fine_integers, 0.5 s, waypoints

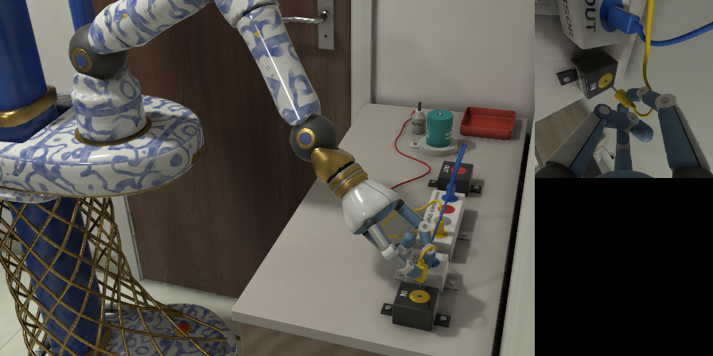R 723 -285 90, 70 -37 -60, 52 -30 80, 21, tips 0 28 100, 13 5 145, -13 5 145. Base. Camera 796 -1103 712, -30 82 -49, 95 31 -6
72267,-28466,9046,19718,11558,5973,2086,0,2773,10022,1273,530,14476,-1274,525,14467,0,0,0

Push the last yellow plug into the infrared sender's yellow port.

72254,-28481,8932,19726,11539,5966,587,0,2764,10029,442,470,14085,-391,430,14091,2,-1,-1
